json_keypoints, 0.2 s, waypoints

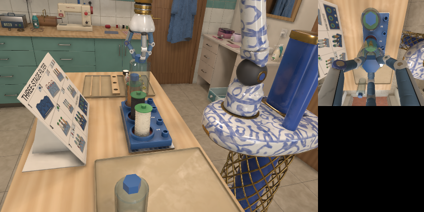R 479 -111 317, 0 0 -100, -86 52 0, 30, tips 0 -23 145, 20 12 146, -20 12 146. Base. Camera 648 661 552, -28 -83 -49, -96 27 9
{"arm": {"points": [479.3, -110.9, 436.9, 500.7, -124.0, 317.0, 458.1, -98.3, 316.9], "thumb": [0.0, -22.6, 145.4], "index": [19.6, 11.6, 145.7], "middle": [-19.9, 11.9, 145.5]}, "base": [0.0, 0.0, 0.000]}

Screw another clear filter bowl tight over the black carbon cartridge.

{"arm": {"points": [479.1, -110.8, 421.7, 494.4, -120.2, 301.8, 464.5, -102.1, 301.6], "thumb": [0.0, 1.7, 132.1], "index": [-11.4, -6.3, 124.2], "middle": [11.1, -5.9, 124.2]}}
